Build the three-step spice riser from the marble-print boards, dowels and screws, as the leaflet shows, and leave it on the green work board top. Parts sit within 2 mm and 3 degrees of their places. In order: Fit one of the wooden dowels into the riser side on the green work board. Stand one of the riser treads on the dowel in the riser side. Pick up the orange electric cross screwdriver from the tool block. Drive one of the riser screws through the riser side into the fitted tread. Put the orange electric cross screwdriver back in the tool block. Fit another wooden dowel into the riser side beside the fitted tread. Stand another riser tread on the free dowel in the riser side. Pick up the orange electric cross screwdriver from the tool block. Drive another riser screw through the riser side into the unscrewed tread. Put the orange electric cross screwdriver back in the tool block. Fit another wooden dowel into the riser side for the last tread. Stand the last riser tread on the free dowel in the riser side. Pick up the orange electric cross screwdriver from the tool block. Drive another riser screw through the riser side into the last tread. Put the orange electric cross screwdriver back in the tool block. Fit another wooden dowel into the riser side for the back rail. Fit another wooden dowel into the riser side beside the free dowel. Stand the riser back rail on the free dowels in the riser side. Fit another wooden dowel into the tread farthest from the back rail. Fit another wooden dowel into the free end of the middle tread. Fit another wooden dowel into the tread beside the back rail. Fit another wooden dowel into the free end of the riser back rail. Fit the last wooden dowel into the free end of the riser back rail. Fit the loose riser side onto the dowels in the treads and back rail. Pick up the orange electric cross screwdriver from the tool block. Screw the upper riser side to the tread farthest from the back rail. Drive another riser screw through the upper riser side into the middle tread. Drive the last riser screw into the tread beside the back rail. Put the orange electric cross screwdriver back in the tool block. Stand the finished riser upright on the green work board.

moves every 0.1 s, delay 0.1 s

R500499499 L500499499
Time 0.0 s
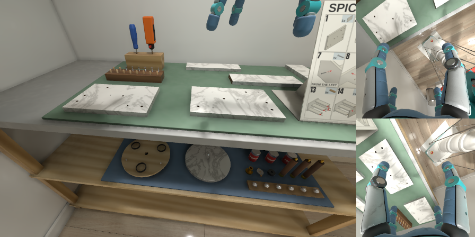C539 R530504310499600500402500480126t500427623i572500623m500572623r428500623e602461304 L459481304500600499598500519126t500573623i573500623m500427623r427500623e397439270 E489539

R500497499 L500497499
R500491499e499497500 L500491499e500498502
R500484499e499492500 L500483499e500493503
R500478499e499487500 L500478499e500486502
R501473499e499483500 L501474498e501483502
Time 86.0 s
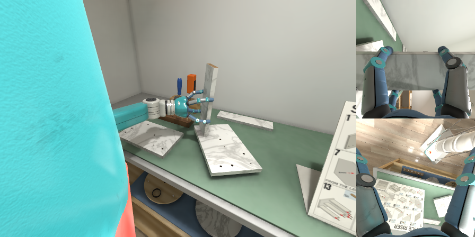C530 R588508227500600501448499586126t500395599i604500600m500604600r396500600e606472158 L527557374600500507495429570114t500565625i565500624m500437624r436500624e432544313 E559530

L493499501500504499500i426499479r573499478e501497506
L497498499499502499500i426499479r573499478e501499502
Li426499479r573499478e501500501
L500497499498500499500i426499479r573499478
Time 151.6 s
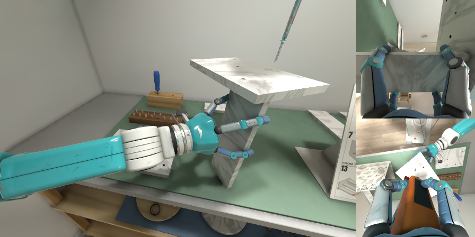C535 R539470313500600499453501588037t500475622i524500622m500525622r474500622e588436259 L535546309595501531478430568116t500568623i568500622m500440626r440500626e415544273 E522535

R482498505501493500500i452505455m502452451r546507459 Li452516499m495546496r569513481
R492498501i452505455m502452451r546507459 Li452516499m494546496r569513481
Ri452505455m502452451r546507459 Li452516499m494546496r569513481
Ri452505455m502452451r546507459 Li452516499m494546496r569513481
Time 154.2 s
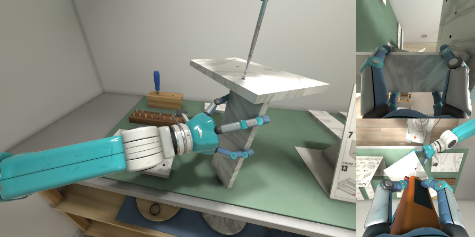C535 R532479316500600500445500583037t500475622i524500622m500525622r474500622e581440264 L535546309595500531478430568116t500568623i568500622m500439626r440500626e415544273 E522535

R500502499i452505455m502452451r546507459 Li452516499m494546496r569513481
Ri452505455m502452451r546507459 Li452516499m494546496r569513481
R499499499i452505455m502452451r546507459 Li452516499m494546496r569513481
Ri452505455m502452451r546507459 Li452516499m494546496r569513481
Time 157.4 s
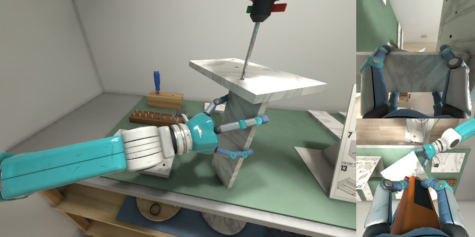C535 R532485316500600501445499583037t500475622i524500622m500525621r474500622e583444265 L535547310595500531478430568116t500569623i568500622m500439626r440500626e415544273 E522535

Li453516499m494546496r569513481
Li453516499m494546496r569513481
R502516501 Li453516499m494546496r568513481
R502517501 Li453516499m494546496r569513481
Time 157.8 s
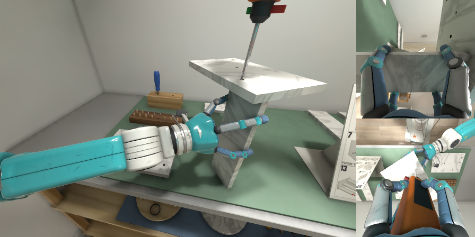C535 R532486316500600501445499583037t500475622i524500622m500525621r474500622e583445265 L535547310595500531478430568116t500569623i568500622m500439626r440500626e415544273 E522535

Li453516499m494546496r569513481
Li453516499m494546496r568513481
Li453516499m494546496r568513481
R502517500 Li453516499m494546496r569513481
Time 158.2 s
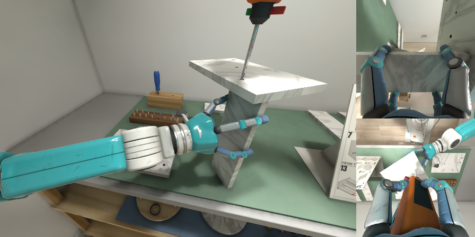C535 R532486316500600501444499583037t500475622i524500622m500525621r474500622e583445265 L535547310595500531478430568116t500569623i568500622m500439626r440500626e415544273 E522535

Li453516499m493546496r569513481
Li453516499m493546496r569513481
Li453516499m493546496r568513481
R502517501 Li453516499m493546496r568513481
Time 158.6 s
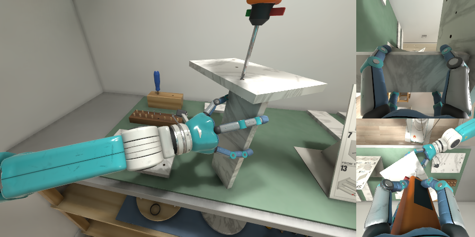C535 R532486316500600501444499583037t500475622i524500622m500525621r474500622e583445265 L535547310595500531478430568116t500569623i568500622m500439626r440500626e415544273 E522535

Li453516499m493546496r569513481
Li453516499m493546496r568513481
Li453516499m493546496r568513481
Li453516499m493546496r569513481
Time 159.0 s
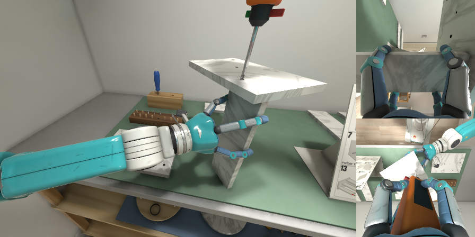C535 R532487316500600501444499583037t500475622i524500622m500525621r474500622e583445266 L535547310595500531478430568116t500569623i568500622m500439626r440500626e415544273 E522535

Li453516499m493546496r569513481
Li453516499m493546496r569513481
R502515500 Li453516499m493546496r569513481
R502515500 Li453516499m493546496r569513481
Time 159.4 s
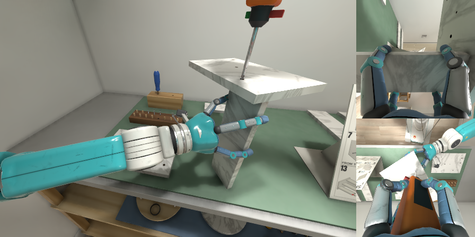C535 R532487316500600500444500583037t500475622i524500622m500525621r474500622e583445266 L535547310595500531478430568116t500569623i568500622m500439626r440500626e415544273 E522535

R502516500 Li453516499m493546496r569513481
R502516500 Li453516499m493546496r568513481
R502516500 Li453516499m493546496r568513481
Li453516499m493546496r568513481
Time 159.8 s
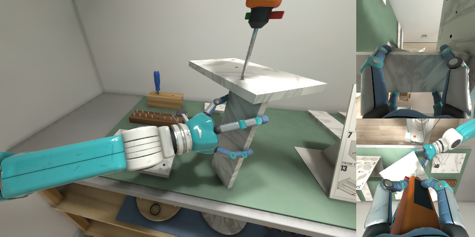C535 R532487316500600501444499583037t500475622i524500622m500525621r474500622e584446266 L535547310595500531478430568116t500569623i568500622m500439626r440500626e415544273 E522535

R502516501 Li453516499m493546496r569513481
Li453516499m493546496r569513481
Li453516499m493546496r568513481
Li453516499m493546496r569513481
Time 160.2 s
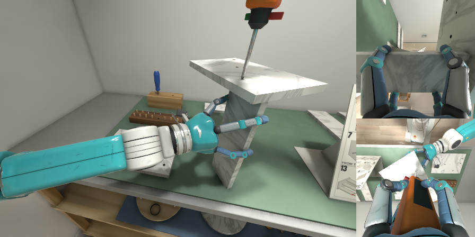C535 R532488316500600501443499582037t500475622i524500622m500525621r474500622e584446266 L535547310595500530478430568116t500568623i568500622m500439626r440500626e415544273 E522535

R502512500 Li453516499m493546496r569513481
R502507500 Li453516499m493546496r569513481
R502504500 Li453516499m493546496r569513481
Li453516499m493546496r569513481
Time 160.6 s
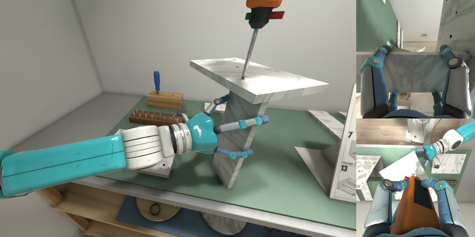C535 R532487316500600500443500582037t500475622i524500622m500525621r474500622e583445265 L535547310595500530479430569116t500568623i568500622m500439626r440500626e415544274 E522535

R501504499 Li453516499m493546496r569513481
Li453516499m493546496r569513481
Li453516499m493546496r569513481
R501505499 Li453516499m493546496r569513481
R501512499 Li453516499m493546496r569513481
R501518499 Li453516499m493546496r569513481
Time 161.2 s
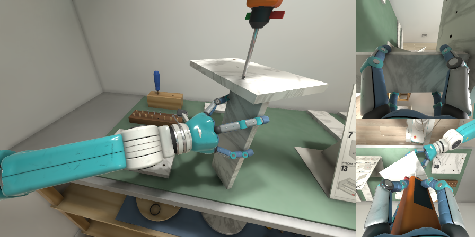C535 R532487316500600500444500583037t500475622i524500622m500525621r474500622e583445265 L535547310595500530479430569116t500568623i568500622m500439626r440500626e415544274 E522535

R501519500 Li453516499m493546496r569513481
R502518501 Li453516499m493546496r569513481
Li453516499m493546496r568513481
Li453516499m493546496r569513481
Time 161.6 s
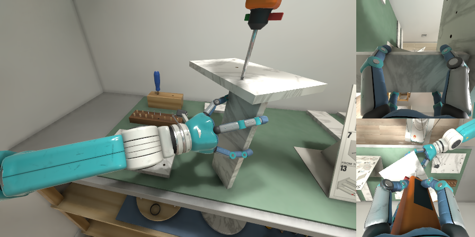C535 R532488316500600501444499583037t500475622i524500622m500525621r474500622e584446266 L535547310595500530478430568116t500568623i568500622m500439626r440500626e415544274 E522535

Li453516499m493546496r569513481
R502517501 Li453516499m493546496r569513481
Li453516499m493546496r569513481
Li453516499m493546496r569513481
Li453516499m493546496r569513481
Li453516499m493546496r569513481
R502516500 Li453516499m493546496r569513481
R502508500 Li453516499m493546496r569513481
R502499500 Li453516499m493546496r569513481
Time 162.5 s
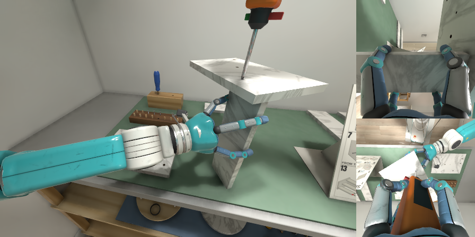C535 R532488316500600501443500582037t500475622i524500622m500525621r474500622e584446266 L535547310595500530478430569116t500568623i568500622m500439626r440500626e415544274 E522535

R502497500 Li453516499m493546496r569513481
Li453516499m493546496r569513481
Li453516499m493546496r569513481
Li453516499m493546496r569513481
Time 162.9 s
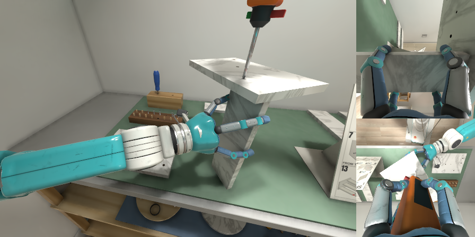C535 R532487315500600500445501583036t500475622i524500622m500525622r474500622e583446265 L535546309595500531478430568116t500568623i568500622m500439626r440500626e415544273 E522535

Li453516499m493546496r569513481
R500496499 L499500500501499500500i453516499m493546496r569513481
R499491499501500500500 L498497502497499499500i453516499m493546496r569513481
R497484496501499500500 L497493504491499496500i453516499m493546496r569513481
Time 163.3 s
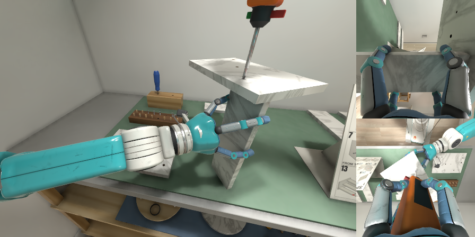C535 R532487315500600500445500584036t500475622i524500622m500525622r474500622e583445265 L535546309595501531478431569116t500568623i568500622m500440626r440500626e415544273 E522535

R494476490 L497487506482500493500i453516499m493546496r569513481
R491469481500499499500 L496484508476500491500i453516499m493546496r569513481
R488465471e502478490 L496483510473500489500i453516499m493546496r569513481
R486464464501499500500e503470486 L496488511471499489500i453516499m493546496r569513481
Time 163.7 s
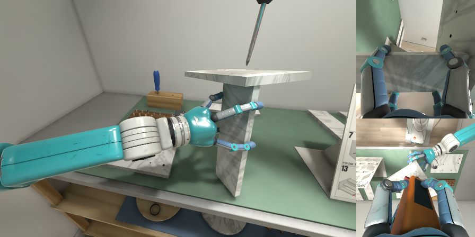C535 R530478312500600500444500583036t500475622i524500622m500525622r474500622e582441264 L533543313595501531473453584116t500568623i568500622m500439626r440500626e413542276 E522535

R485466462e502470485 L495491513472499489500i453516499m493546496r568513481
R487472467e500478489 L494495515472500489500i453516499m493546496r568513481
R490480477e499487493 L493497517472500489500i453516499m493546496r568513481
R495489488e499494497 L494495517472500490500i453516499m493546496r568513481
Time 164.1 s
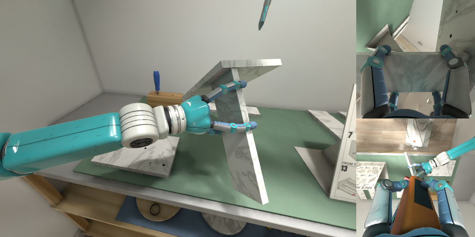C535 R524465297500600501444499583036t500475622i524500622m500525622r474500622e583429258 L531541319595501532468501595116t500568623i568500622m500439626r440500626e412541279 E522535

Re499498499 L494493518472500490500i453516499m493546496r568513481
R499497498 L494489518472500490500i453516499m493546496r568513481
L493485518472500490500i453516499m493546496r568513481
R499498498 L493482518472499490500i453516499m493546496r568513481
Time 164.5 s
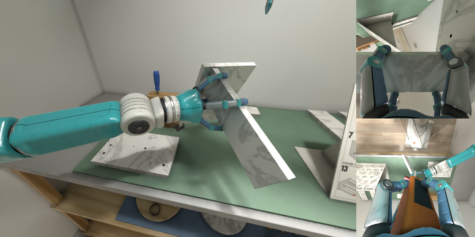C535 R523462295500600501444499583036t500475622i524500622m500525622r474500622e583428257 L529539327595502531472548583116t500568623i568500622m500440626r440500626e411536285 E522535

L492483518472499490500i453516499m493546496r568513481
L493484518471500489500i453516499m493546496r568513481
L493487518471500488500i453516499m493546496r568513481
L493493518469500488500i453516499m493546496r568513481
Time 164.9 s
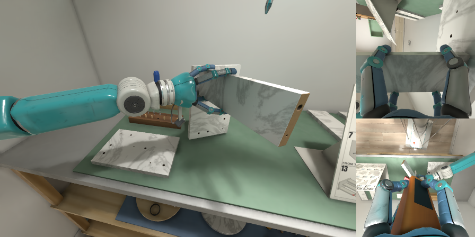C535 R523463295500600501444499583036t500475622i524500622m500525622r474500622e583428257 L526533335595502531481583552116t500568623i568500622m500440626r440500626e408530292 E522535

L493501516470500489500i453516499m493546496r568513481
L494509515471500490500i453516499m493546496r568513481
L495518514471500490500i453516499m493546496r569513481
L494525513471500489500i453516499m493546496r569513481
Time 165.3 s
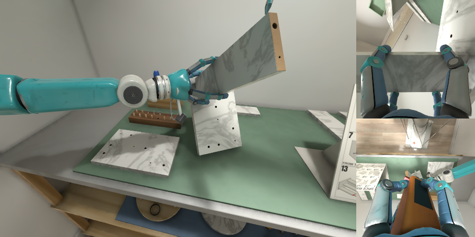C535 R523463295500600501444499583036t500475622i524500622m500525622r474500622e583428257 L524535343595501530496600507116t500568623i568500622m500440626r440500626e407521300 E522535

L494532512471500489500i453516499m493546496r569513481
L495538510471500489500i453516499m493546496r569513481
L497544508471500490500i453516499m493546496r569513481
L497546506473500491500i453516499m493546495r569513481
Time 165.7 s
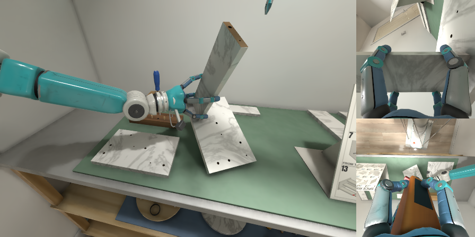C535 R523463295500600501444499583036t500475622i524500622m500525622r474500622e583428257 L522550349595501530511593464115t500568623i568500622m500440626r440500626e412514308 E522535

L498543505478500492500i453516499m493546495r569513481
L498534503485500494500i453516499m493546496r569513481
L499523500492500497500i453516499m493546496r569513481
L499514498i453516499m493546496r569513481
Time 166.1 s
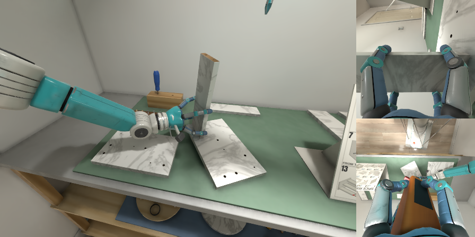C535 R523463295500600501444499583036t500475622i524500622m500525622r474500622e583428257 L521569352595500530520574435116t500568623i568500622m500439626r440500626e425519307 E522535

L499508498i454516499m493547496r569513481
L499504497503500501500i454516499m493547496r569513481
Li454516499m493547496r569513481
Li454516499m493547496r569513481
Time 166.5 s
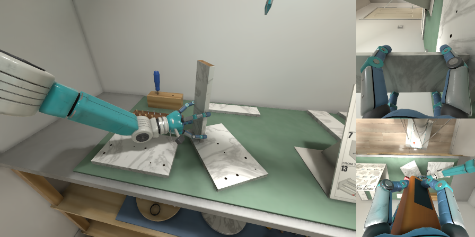C535 R523463295500600501444499583036t500475622i524500622m500525622r474500622e583428257 L521572353595501530521570431116t500568623i568500622m500439626r440500626e428521306 E522535

Li454516499m493547496r569513481
Li454516499m493547496r569513481
Li454516499m493547496r569513481
Li454516499m493547496r569513481
Li454516499m492547496r569513481
Li454516499m492547496r569513481
Li454516499m492547496r569513481
L498501498i454516499m492547496r569513481
L498502498t500469503i472505503m497527501r545507496
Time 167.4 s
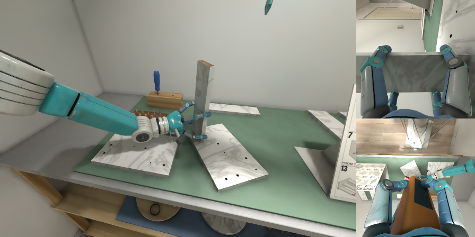C535 R523463295500600501444499583036t500475622i524500622m500525622r474500622e583428257 L521572352595501530521570431116t500568623i568500622m500439626r440500626e428521306 E522535

Lt500497501i498501501m500503501r504501501
Lt500501500i501500500m500499500r499500500
Lt500502500i502500500m500498501r498500501
Lt500502500i503500500m500498500r498500500
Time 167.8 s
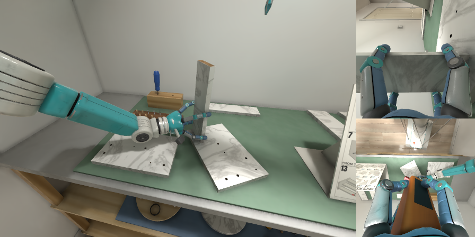C535 R523463295500600501444499583036t500475622i524500622m500525622r474500622e583428257 L521572352595501530521570432122t500572622i570500622m500436625r437500626e428521306 E522535

L499501499t500505499i507500499m500493499r493500498
Lt500513493i515500494m500482491r479500489
Lt500515490i513500493m500476486r473500483
Lm500482488r483500489
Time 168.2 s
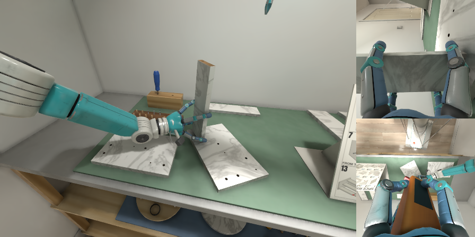C535 R523463295500600501444499583036t500475622i524500622m500525622r474500622e583428257 L521573352595501530520572433126t500581619i580500619m500424622r424500622e428521306 E522535

Lt500503497m500493495r495500496
Lt500498501m500501500r501500501
hold
hold
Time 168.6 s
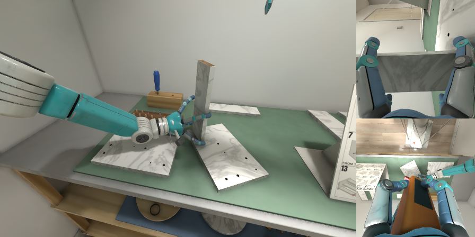C535 R523463295500600501444499583036t500475622i524500622m500525622r474500622e583428257 L521573352595501530520572434126t500587614i586500615m500413614r414500614e428521306 E522535

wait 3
L497498498
L492497497
L485496495
L477495492e477494502
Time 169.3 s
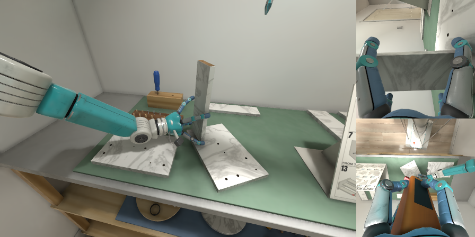C535 R523463295500600501444499583036t500475622i524500622m500525622r474500622e583428257 L519573352595501530520572434126t500586615i586500615m500414615r414500615e426521306 E522535

L471493489e470491502
L470490486
L471484482
L474475477
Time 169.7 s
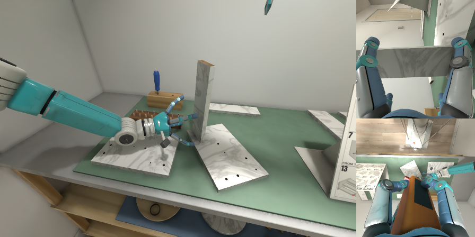C535 R523463295500600501444499583036t500475622i524500622m500525622r474500622e583428257 L508570347595501530520572434126t500586615i586500615m500414615r414500615e414517306 E522535

L478468473
L483466472
L488471476
L493480484
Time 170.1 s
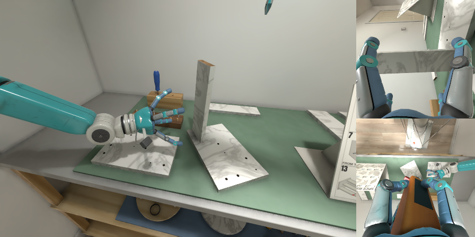C535 R523463295500600501444499583036t500475622i524500622m500525622r474500622e583428257 L499558337595501530520572434126t500586615i586500615m500414615r414500615e395511303 E522535

L497488491
L499494496
hold
hold
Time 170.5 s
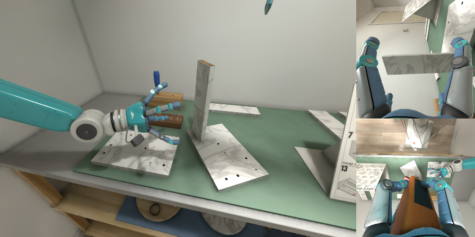C535 R523463295500600501444499583036t500475622i524500622m500525622r474500622e583428257 L497553333595501530520572434126t500586615i586500615m500414615r414500615e390508301 E522535

hold
hold
L500499500
L500500500
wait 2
